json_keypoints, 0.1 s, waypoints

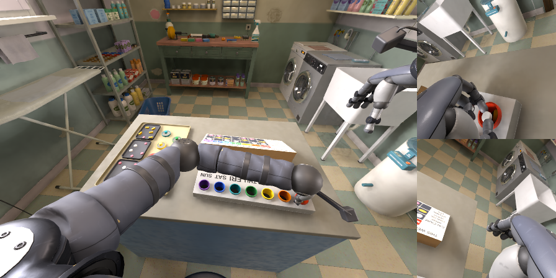R 568 -222 339, 0 0 -100, 100 0 0, 96, tips 15 -12 123, 21 106 124, 4 106 125, -13 107 122, -28 104 102. L 479 -188 40, 0 0 -100, -83 56 0, 4, tips 18 -33 106, 18 -59 108, 6 -45 63, -10 -43 56, -22 -41 51. Base. Head 20 42. Camera 129 28 553, 70 25 -67, 34 -94 0
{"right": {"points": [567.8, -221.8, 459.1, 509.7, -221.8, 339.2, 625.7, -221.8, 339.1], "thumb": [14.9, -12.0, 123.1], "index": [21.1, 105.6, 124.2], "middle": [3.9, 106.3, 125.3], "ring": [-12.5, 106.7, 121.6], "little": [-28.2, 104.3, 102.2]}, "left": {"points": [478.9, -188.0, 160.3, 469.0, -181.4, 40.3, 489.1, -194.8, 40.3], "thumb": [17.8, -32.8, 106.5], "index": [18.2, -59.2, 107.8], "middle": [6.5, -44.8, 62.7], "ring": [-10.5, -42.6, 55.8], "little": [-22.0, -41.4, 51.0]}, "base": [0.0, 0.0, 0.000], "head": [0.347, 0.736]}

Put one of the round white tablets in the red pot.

{"right": {"points": [567.7, -222.2, 459.4, 509.6, -222.2, 339.5, 625.6, -222.2, 339.4]}, "left": {"points": [478.7, -186.9, 165.0, 467.2, -179.4, 45.0, 490.9, -195.3, 45.1], "thumb": [18.0, -28.8, 107.5], "index": [17.4, -62.4, 107.9], "middle": [6.5, -44.8, 62.6], "ring": [-10.7, -42.8, 55.5], "little": [-21.3, -40.6, 51.8]}, "base": [-0.6, 0.0, -0.001], "head": [0.338, 0.736]}
